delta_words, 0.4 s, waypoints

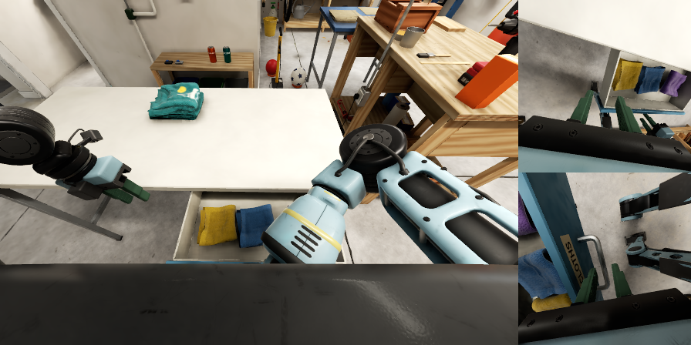R 2 538 9, 0 99 11, -1 11 -99, 27. L -302 379 193, 26 97 0, 97 -26 0, 41. Base. Head 0 55. Camera 1303, 0 82 57, 100 0 0

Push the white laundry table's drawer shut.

R left 3 down 44 away 11 tipaway 10 L right 0
